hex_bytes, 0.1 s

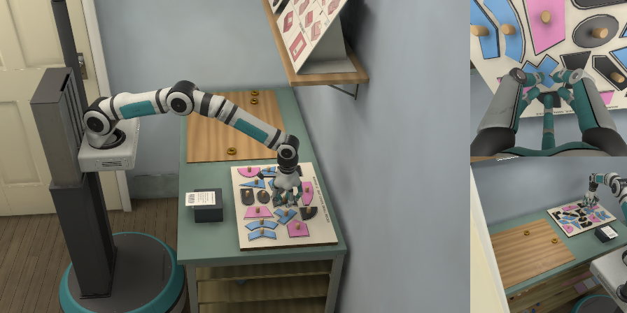R 183 1266 1403, 1 100 1, 84 -1 54, 34, tips 0 -25 147, 24 -8 147, 15 20 147, -15 20 146, -24 -8 147. Base. Camera 1353, 0 60 80, 100 1 0

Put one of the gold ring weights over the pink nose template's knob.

8E387B8007EE81481DADD8007D380082B7F280080F81E8007F081E8007D47F2800800800800
